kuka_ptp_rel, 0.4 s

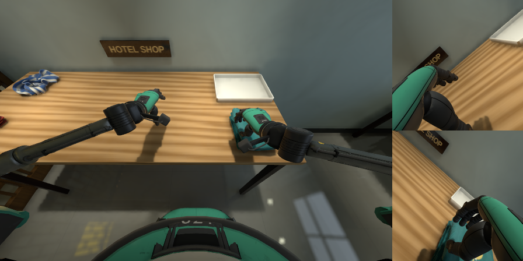R joints 52 77 -76 141 4 -54 79, 429 -169 928, 36 8 -93, 91 19 37, 35, tips 15 22 124, 21 71 125, 4 72 125, -13 72 121, -27 75 110. L joints 45 61 -59 129 8 -60 68, 505 149 944, 41 -5 -91, -90 13 -41, 96, tips 16 12 123, 21 -102 125, 4 -106 126, -13 -107 122, -28 -104 102. Torso joints 277. Base. Head 0 48. Camera 117 -1 1322, 60 0 -80, 0 -100 0

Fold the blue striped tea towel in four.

R: PTP_REL {A1 -0.03, A2 0.15, A3 0.00, A4 0.02, A5 -0.05, A6 0.14, A7 0.08}
L: PTP_REL {A1 0.03, A2 -0.10, A3 -0.02, A4 0.03, A5 -0.04, A6 -0.14, A7 -0.03}
SET_base({forward 10.1, left 108.9, turn_left -0.10})
